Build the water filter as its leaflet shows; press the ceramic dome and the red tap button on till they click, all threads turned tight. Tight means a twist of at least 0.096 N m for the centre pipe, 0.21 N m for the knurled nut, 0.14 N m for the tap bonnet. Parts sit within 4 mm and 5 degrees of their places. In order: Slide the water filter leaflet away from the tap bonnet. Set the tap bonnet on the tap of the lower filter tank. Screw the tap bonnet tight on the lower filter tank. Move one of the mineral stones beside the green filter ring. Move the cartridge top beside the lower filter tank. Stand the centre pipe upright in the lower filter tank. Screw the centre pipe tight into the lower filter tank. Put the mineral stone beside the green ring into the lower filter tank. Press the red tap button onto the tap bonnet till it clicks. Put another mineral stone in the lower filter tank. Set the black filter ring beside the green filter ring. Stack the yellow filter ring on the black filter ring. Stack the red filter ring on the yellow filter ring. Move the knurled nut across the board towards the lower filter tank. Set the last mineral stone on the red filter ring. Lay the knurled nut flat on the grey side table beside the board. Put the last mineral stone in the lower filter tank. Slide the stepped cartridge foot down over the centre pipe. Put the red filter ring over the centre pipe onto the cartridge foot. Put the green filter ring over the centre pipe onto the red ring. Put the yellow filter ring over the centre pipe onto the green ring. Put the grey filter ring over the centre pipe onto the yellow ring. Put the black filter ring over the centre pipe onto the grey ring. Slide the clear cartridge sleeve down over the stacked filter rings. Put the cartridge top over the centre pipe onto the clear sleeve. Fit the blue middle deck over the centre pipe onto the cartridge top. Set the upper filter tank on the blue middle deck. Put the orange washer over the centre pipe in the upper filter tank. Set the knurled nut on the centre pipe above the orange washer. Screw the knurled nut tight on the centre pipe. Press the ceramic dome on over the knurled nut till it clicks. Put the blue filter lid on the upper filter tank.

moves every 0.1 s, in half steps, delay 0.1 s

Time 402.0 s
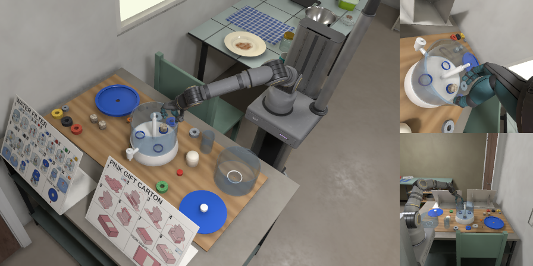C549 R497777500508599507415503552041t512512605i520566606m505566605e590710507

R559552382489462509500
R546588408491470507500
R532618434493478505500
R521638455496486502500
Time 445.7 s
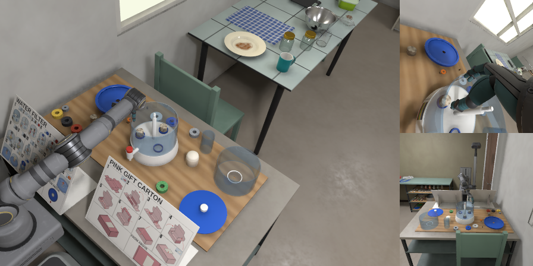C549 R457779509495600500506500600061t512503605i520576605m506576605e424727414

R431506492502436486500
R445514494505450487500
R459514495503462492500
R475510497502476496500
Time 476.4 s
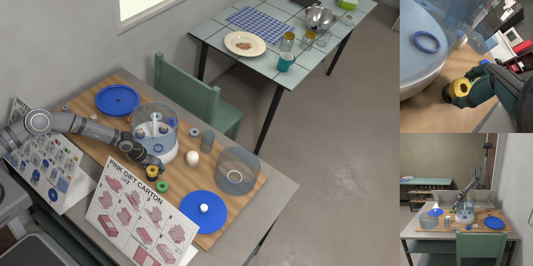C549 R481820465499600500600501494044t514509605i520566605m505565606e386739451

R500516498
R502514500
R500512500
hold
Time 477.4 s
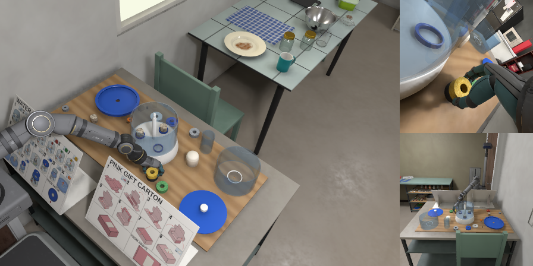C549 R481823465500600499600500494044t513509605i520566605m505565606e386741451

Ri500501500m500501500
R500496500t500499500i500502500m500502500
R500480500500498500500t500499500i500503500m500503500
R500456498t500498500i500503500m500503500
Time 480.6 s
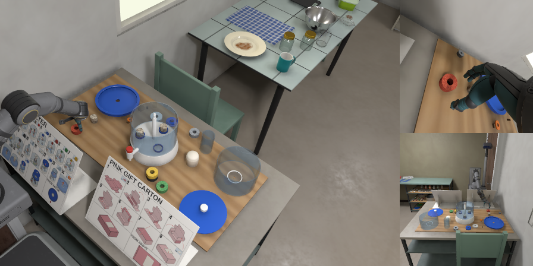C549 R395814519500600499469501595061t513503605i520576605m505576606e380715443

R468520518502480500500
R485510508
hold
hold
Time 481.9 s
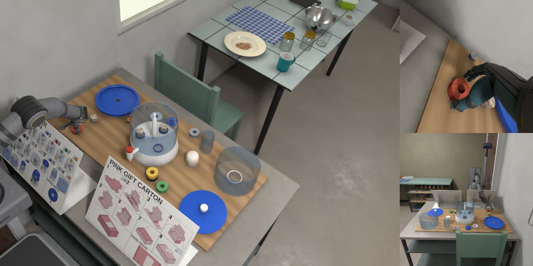C549 R388827523500600500455500589061t513503605i520576605m505576606e383725448

hold
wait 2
Rt500502500i500497500m500498500
Rt500505500i500495500m500495500
hold
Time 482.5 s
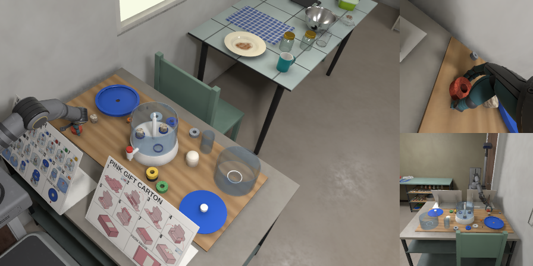C549 R388828523500600500455500589059t513503605i520574605m505575606e383727448

Rt500504500i500495500m500495500
Rt500504500i500495500m500495500
Rt500504500i500495500m500495500
Rt500504500i500495500m500494499
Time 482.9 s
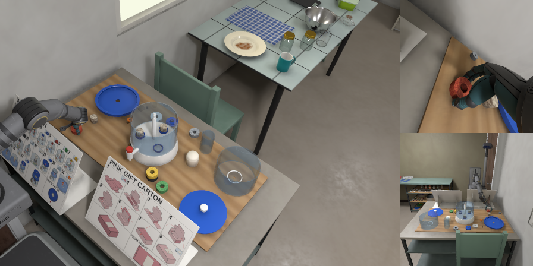C549 R388828523500600500455500589047t513508605i520568605m505569606e383727448

Rt500499500i499500500m500497500
Rt500504500i499499500m500498499
Rt500509499i500497499m500497499
Rt501513499i500495500m500496499
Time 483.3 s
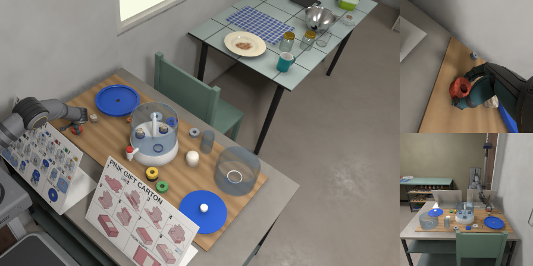C549 R388828523500600500455500589046t513508605i520567605m505567605e383727448

Rm500495499
Rt501512499i499494500m500493499
Ri499493499
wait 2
R507480495500504500500
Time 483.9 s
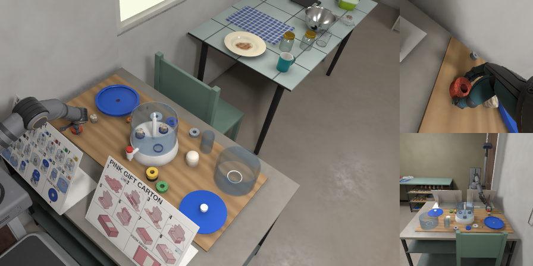C549 R388828523500600500455500589044t513510605i520566605m505566606e383727448

R515462490500510500500
R537444475500524500500
R560434463500538500500
R583428450500552500500
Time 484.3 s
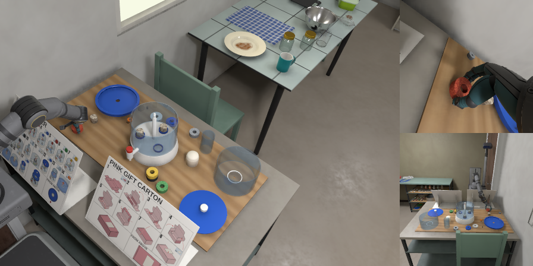C549 R390824522500600500459500591044t513510605i520566605m505566606e383723446

R596422440500560502500e488426447
R601420438500566502500e480428450
R603418435500566500500
R603418435498568500500
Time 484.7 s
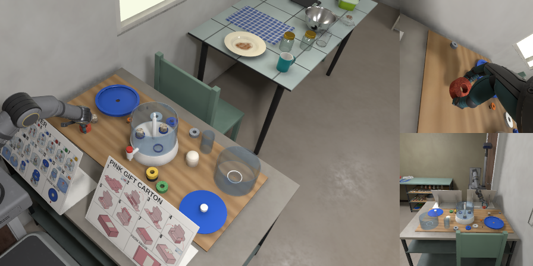C549 R403813514500600500488500599044t513510605i520566605m505566606e382712438

R603418435498566500500
R603418437500566500500
R603418437500566500500
R605418437500568500500
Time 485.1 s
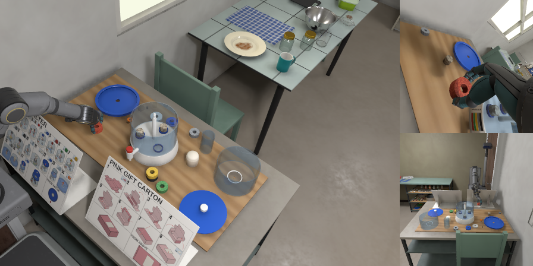C549 R419800504500600500524500597044t513510605i520566605m505566606e376703433

R603418437500568500500t499512499m500494499
R603420435500568500500
R605422435500568500500
R609432433500570500500
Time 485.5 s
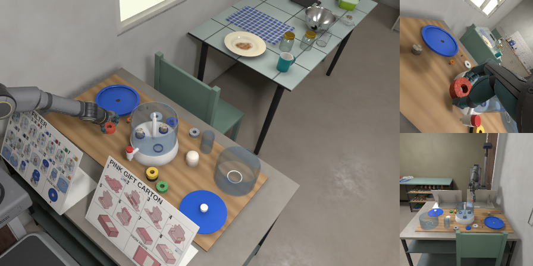C549 R435788494499600500557500582044t512510605i520566605m505566606e370698432

R615444430500574498500
R618462428500576498500
R620480427500578498500
R617508430500576498500t502512499i500495500
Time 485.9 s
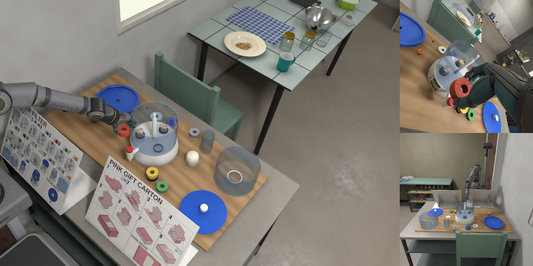C549 R452779483499600500583500555044t511510605i520566605m505566606e367699437

R609538435500570498500
R590576445500558500500
R571606457500546500500
R558626463500538500500
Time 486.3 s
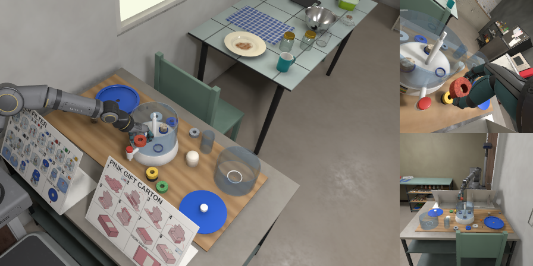C549 R469782472500600501598500520044t512510605i520566606m505566606e373709445

R549632470500532500500
R543624473500528498500e539602526
R534610478500522498500
R522588483
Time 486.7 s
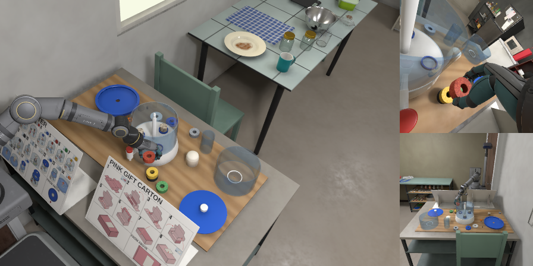C549 R477799468499600501600501503044t513510605i520566606m505566606e381725450

R511566491500508500500
R505542495
hold
hold
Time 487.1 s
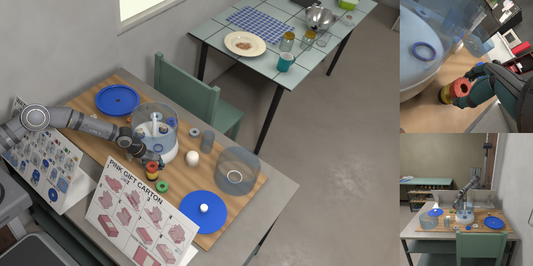C549 R481813465500600500600500495044t513510605i520566606m505566606e384734451

hold
hold
R500506500502500498500
R500512500504500498500
R500516498
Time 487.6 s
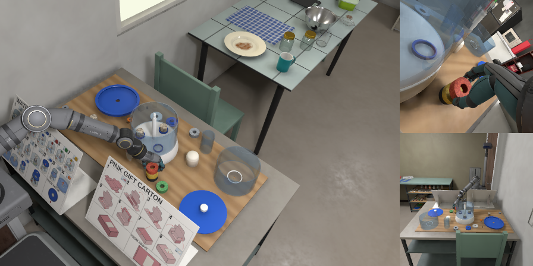C549 R481815465500600501600500494044t513510605i520566606m505566606e384735451

R500516498
R500514500
R498512500
R500508500
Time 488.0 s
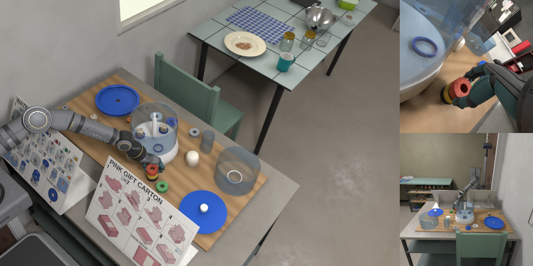C549 R481817465501600502600499494044t513510605i520566606m505566606e385736451

hold
hold
R500500500
hold
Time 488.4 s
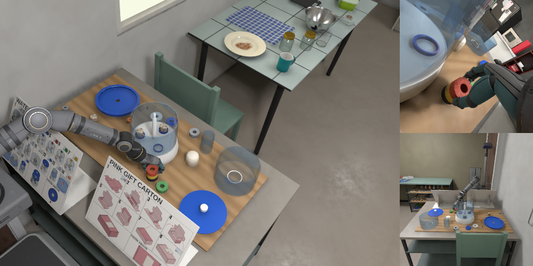C549 R481818465501600502600499494044t513510605i520566606m505566606e385737451

hold
hold
hold
hold
R498500500
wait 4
R500500500500502500500t501506500i500497500m500497500
Rt500501500i500499500m500499500
